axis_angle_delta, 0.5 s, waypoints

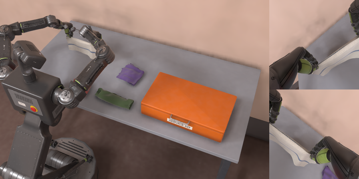R 612 -31 188, 5 4 -100, 100 5 5, 0, tips 14 38 125, 21 52 126, 5 51 125, -13 47 122, -28 49 109. L 623 170 187, 6 -5 -100, -99 11 -7, 0, tips 15 -38 125, 21 -52 126, 4 -52 126, -12 -47 122, -28 -49 110. Base. Camera -788 -1031 1562, 60 30 -74, 42 -91 -2

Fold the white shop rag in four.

right position: -5.6 2.9 0.0; rotation: -0.02 0.69 0.72 1.3; thumb: 0.3 2.0 -0.8; index: -0.1 -1.3 -0.5; middle: 0.0 -0.5 -0.2; ring: 0.0 0.0 0.0; little: 0.0 0.0 0.0
left position: -6.1 3.1 0.0; rotation: 0.03 0.92 0.39 1.3; thumb: 0.2 -2.2 -0.9; index: -0.1 1.3 -0.5; middle: 0.1 0.7 -0.3; ring: 0.0 0.0 0.0; little: 0.0 0.0 0.0
base: 0.0 0.0 0.0
